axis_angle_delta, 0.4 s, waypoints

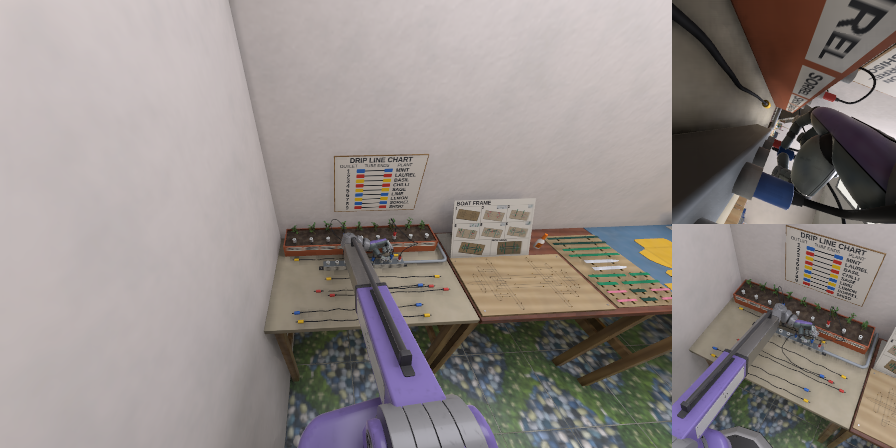R 686 -280 64, -75 -56 -35, 57 -82 6, 0, tips 18 37 104, 21 58 104, 7 33 70, -8 29 63, -17 31 56. Base. Camera 40 152 893, 74 -17 -65, -23 -97 0

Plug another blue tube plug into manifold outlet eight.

position: 0.0 0.0 -0.8; rotation: -0.25 0.97 -0.06 0.2; gripper: 0.1; thumb: 0.1 1.3 -1.1; index: 0.0 -1.3 -0.8; middle: 0.0 -0.1 -0.1; ring: 0.0 0.0 -0.1; little: 0.0 0.0 0.0
base: 0.0 0.0 0.0
